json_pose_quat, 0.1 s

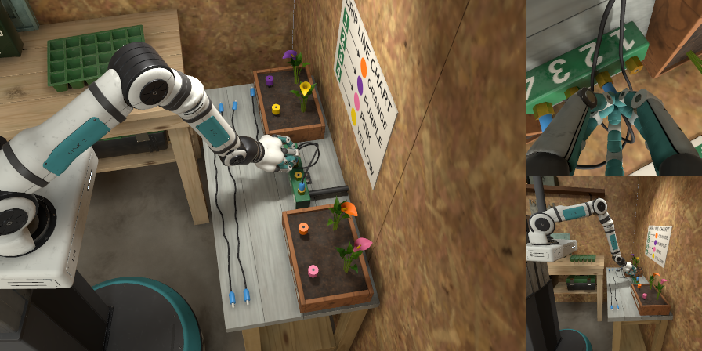R 635 380 102, 66 36 -66, 58 31 75, 8, tips 0 -9 146, 9 -1 145, 7 11 147, -7 11 147, -9 -1 145. Base. Camera 573 -483 1342, -1 54 -84, 100 0 -2
{"arm": {"position": [0.635, 0.380, 0.102], "rotation": [0.208, 0.465, 0.784, 0.356], "gripper": 0.008, "thumb": [0.000, -0.009, 0.146], "index": [0.009, -0.001, 0.145], "middle": [0.007, 0.011, 0.147], "ring": [-0.007, 0.011, 0.147], "little": [-0.009, -0.001, 0.145]}, "base": [0.000, 0.000, 0.000]}

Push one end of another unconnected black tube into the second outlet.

{"arm": {"position": [0.633, 0.379, 0.088], "rotation": [0.205, 0.466, 0.786, 0.350], "gripper": 0.000, "thumb": [0.000, -0.008, 0.145], "index": [0.007, -0.002, 0.145], "middle": [0.005, 0.006, 0.145], "ring": [-0.004, 0.006, 0.145], "little": [-0.007, -0.002, 0.145]}}
